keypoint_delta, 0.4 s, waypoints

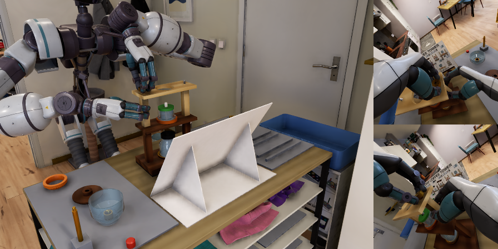R -169 342 1004, 80 25 54, 56 0 -83, 18, tips 20 39 153, 28 77 154, 5 78 154. L -164 262 1008, 0 100 1, -67 0 74, 20, tips 21 -37 153, 33 -78 154, 9 -78 154. Base. Camera 588, -1 38 93, 100 3 0

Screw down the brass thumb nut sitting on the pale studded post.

R499501500509501488492501513t503535486i502473488m501493497 L500500499515500492487500509t503476492i499509497m499512495 B500500500
